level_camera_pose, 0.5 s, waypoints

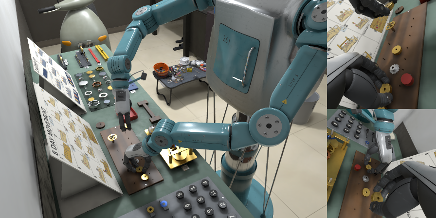R -160 608 743, 1 100 0, 0 0 -100, 17, tips 15 30 124, 24 62 125, 6 62 124. L -112 694 608, 0 100 0, 96 0 -28, 17, tips 14 -30 124, 24 -61 125, 6 -63 125. Base. Camera 717, -2 59 81, 100 4 0
R460652436501600500500500400017t500500500i500500500m500500500 L472673402500600500596500472017t500500500i500500500m500500500 B500500500

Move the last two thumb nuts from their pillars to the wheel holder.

R455669435500600500469500405001t501511497i499495499m500495498 L472673402500600500596500472002t501489497i499504499m500505498
